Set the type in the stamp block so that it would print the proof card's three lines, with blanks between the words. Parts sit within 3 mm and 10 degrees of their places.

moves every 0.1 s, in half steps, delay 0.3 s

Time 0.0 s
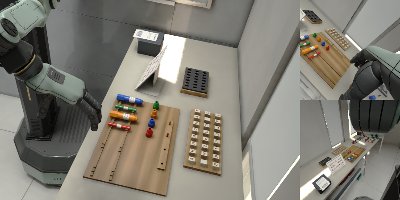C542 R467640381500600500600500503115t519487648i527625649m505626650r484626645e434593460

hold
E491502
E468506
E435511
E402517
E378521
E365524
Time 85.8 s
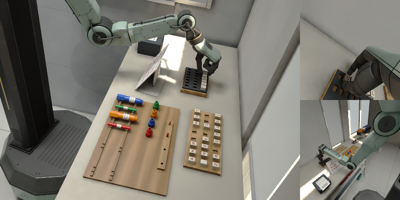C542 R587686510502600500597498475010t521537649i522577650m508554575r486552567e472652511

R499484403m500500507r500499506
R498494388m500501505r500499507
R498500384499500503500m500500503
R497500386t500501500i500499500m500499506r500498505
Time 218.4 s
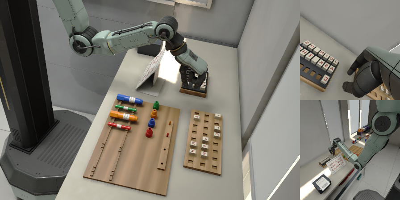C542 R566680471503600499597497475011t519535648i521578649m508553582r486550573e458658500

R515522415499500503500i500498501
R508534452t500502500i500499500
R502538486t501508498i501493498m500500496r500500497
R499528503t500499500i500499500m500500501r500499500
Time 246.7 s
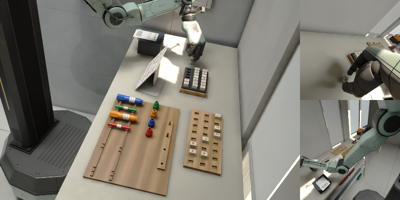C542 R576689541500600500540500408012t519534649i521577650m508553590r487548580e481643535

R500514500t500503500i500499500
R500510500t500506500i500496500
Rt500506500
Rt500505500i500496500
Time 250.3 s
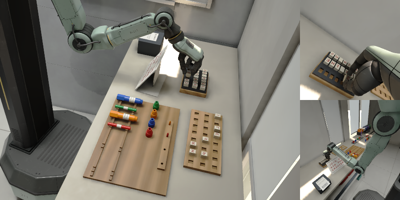C542 R566682499505600499596495474005t520540648i522574650m508554575r486552567e454660508

R500514500
R500512500
R500510500
hold
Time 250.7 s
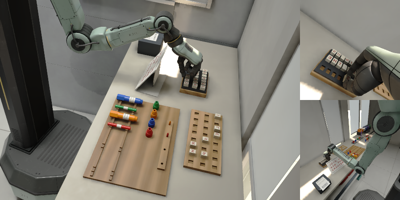C542 R566686499505600499596495474005t520540648i522574650m508554575r486552567e452660508

hold
R500510500
R500514500
R500514500
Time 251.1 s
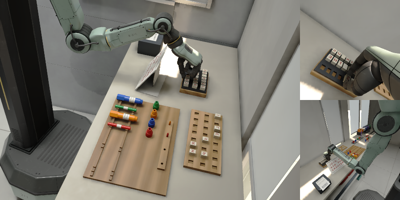C542 R566687499506600499596494474005t520540648i522574650m508554575r486552567e452660508

Rt502509498i501492498
R498508501t501503499i500497499
R498506501t500499500i500501500
R498504501
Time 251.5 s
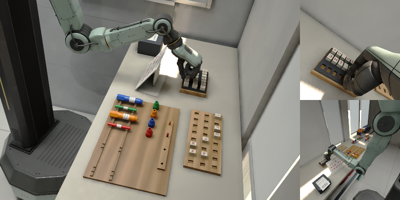C542 R566688499506600499596494474005t520540648i522573650m508554575r486552567e451660508

R496502502i500501500
Rt500499500i500502500
R498496501t500498500i500503500
R498480501
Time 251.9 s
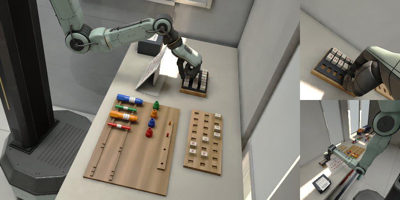C542 R566688499506600499596494474007t519538648i521574650m508554575r486552567e451660508

R499462494
R498460463t501499500m500499502r500499502
R497468428499498503500t500498500i499500500m500499507r500498506
R498484402
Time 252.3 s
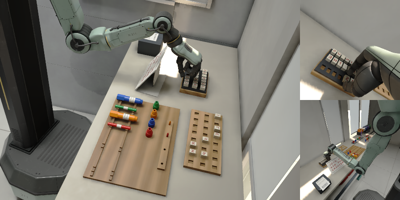C542 R565684498505600499596495474011t519536648i521578650m508554575r486552567e452660508

R497494386m500500506r501499506
R497500382501500502500r501499506
R497500382t500501500i500499500m499499507r501499506
R496500383499500503500t500503500i500497500r500499504
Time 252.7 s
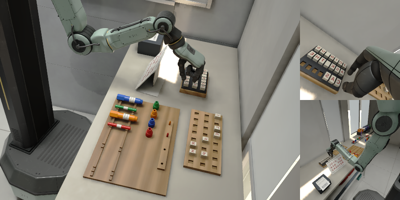C542 R565680482504600499597496475012t519535649i521578650m508553582r486550573e455659504

R496498383t501507499i501493499m500500502r500500499
R497498382t500501500i500499500m500501502r500500501
R497500382499498503500
R496500383
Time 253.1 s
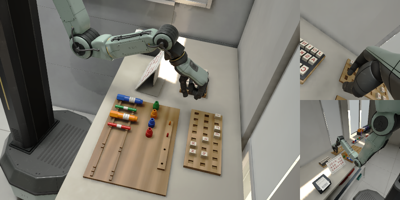C542 R564680456502600500597498475009t520536648i521576650m508552588r487549579e460656494

R496498383
R496498385500500500500t500499500
R497500386
R497512400498500501500
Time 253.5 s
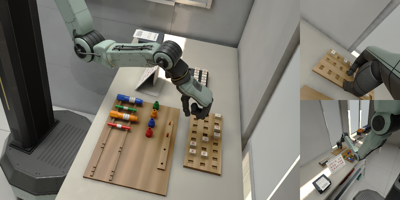C542 R563680426501600500597499476008t520537648i521576650m508553590r487549580e467649478

R496524420
R497536457498500501500
R501538488
R501526502
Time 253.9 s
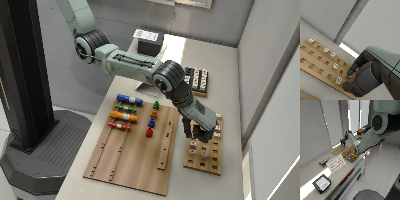C542 R562681406500600500597500477009t520536648i521576650m508553590r487549580e470642467

hold
hold
hold
R500508500
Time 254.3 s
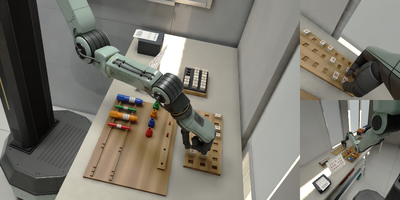C542 R562688402500600500597500477009t520536648i521576650m508553590r487549580e470640464

R502516499
R502520499
R500516500t500501500i500499500
R500510500t500504500i501495500
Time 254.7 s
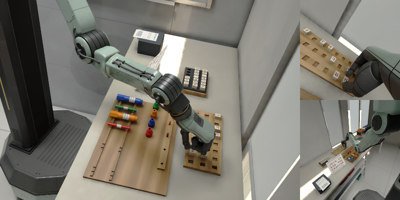C542 R562689402500600500597500477009t520536648i521576650m508553590r487549580e470640464

hold
Rt500499500i500498500
Rt500504499i500496499m500500499r500500499
Rt501509497i501492497m500499496r500500496
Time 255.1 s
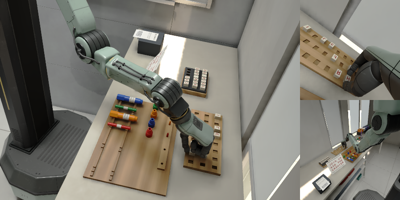C542 R562692402500600500597500477007t520538649i521574650m508553590r487549580e470640464

Rt502513496i502489496
Rm500500496r500500496
R500496500t501512497i502489497m500500496r500500497
R500484500m500500496r500500497
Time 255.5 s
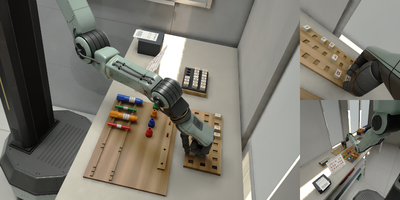C542 R562692402500600500597500477005t520538648i521573650m508552587r487549577e470640464

R500468500m500500496r500500497
R499460503i501488496m500500496r500501497
R501456511
R501462539m500500497r500501497
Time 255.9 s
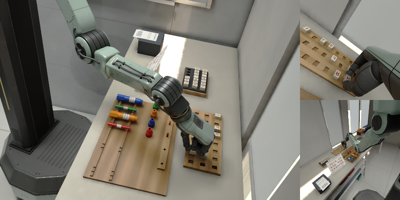C542 R563689402500600500597500476004t520539648i522573650m508552583r487549573e470640464

R503472572502502499500m500500497r500501497
R506486597
R506496610499500498500m500501498r499501498
R506502616
